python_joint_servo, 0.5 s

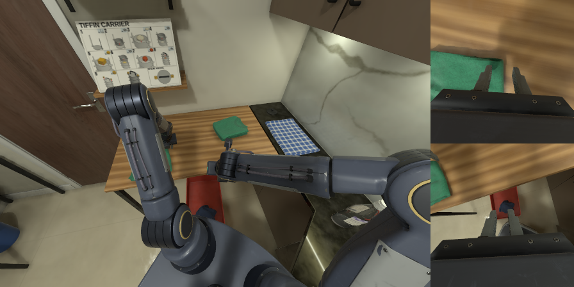R joints -36 41 32 109 -64 42 81, 323 176 190, 35 33 -88, 49 -86 -13, 21. L joints 24 29 -24 101 -28 23 26, 386 555 56, 12 30 -95, 72 -68 -12, 39. Torso joints 548. Base. Head 29 49. Camera 41 39 719, 58 32 -75, 48 -88 0
right.servo_j([-0.628, 0.707, 0.563, 1.911, -1.117, 0.740, 1.407])
right.gripper.move(0.021)
left.servo_j([0.412, 0.504, -0.417, 1.771, -0.490, 0.397, 0.448])
left.gripper.move(0.039)
torso.move(0.548)
base.move(0.000, 0.000, 0.000)
head.move(0.500, 0.850)

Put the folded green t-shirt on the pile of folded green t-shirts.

right.servo_j([-0.876, 0.964, 0.401, 1.755, -1.531, 0.630, 1.773])
right.gripper.move(0.028)
left.servo_j([0.416, 0.508, -0.414, 1.769, -0.491, 0.385, 0.443])
left.gripper.move(0.036)
head.move(0.502, 0.850)
